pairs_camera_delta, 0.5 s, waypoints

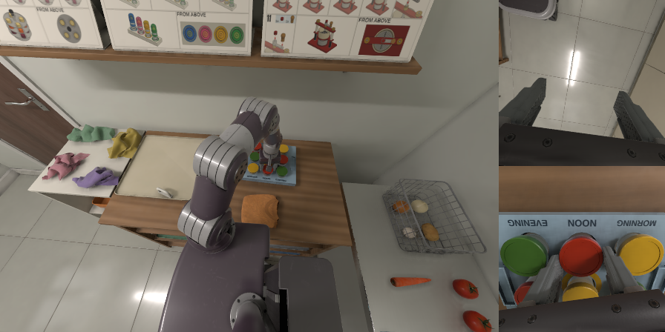R 94 9 911, 0 53 85, -100 4 -3, 56. L -411 748 288, 0 54 84, -7 84 -54, 94. Base. Head -86 57. Camera 838, 0 -54 -84

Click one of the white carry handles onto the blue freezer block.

R: position x=+0 y=-1 z=-1 rotation rx=-0.1 ry=+0.0 rz=+0.0 grip=+15 | L: position x=+0 y=+0 z=+0 | base forward=+0 left=+0 turn_left=+0.0 | head pan=+0.1 tilt=+0.0
